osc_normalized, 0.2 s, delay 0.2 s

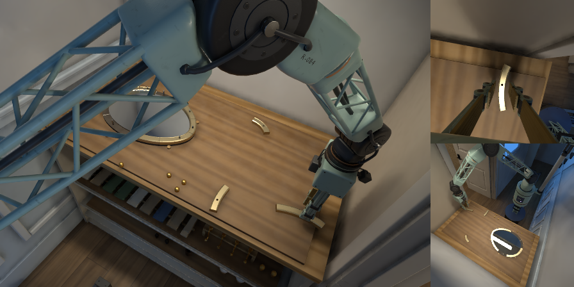R 742 -567 68, 0 0 -100, -100 -5 0, 40. Base. Camera 168 -455 817, 63 25 -73, 47 -88 10

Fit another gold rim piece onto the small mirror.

[0.000, 0.001, -0.033, 0.000, 0.000, 0.000, 0.54, 0.000, 0.000, 0.000]
